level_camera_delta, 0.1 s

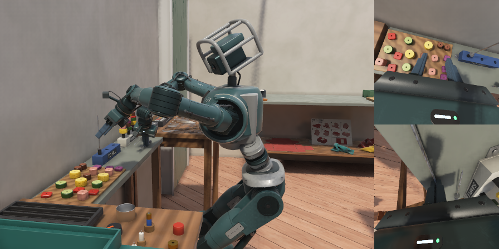R -219 464 1704, -4 88 47, -97 -14 18, 2. L -331 300 1257, -67 73 10, 15 1 99, 46. Base. Camera 1264, 0 21 98, 100 0 0

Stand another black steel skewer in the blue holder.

R496472498495504504498 L500500500 B500500500
